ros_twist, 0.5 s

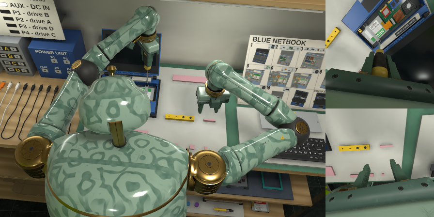R 418 -268 971, 6 2 -100, 17 -98 -1, 52. L 606 -13 1015, 0 1 -100, 82 57 1, 29. Base. Camera -246 -124 1842, 60 3 -80, 8 -100 3

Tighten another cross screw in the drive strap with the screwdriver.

right_twist: {linear: {x: 0.000, y: 0.000, z: 0.000}, angular: {x: 0.00, y: 0.00, z: 0.00}}
right_gripper: {position: 0.052}
left_twist: {linear: {x: -0.001, y: 0.002, z: 0.010}, angular: {x: -0.01, y: -0.01, z: 0.29}}
left_gripper: {position: 0.000}
cmd_vel: {linear: {x: 0.000, y: 0.000}, angular: {z: 0.000}}
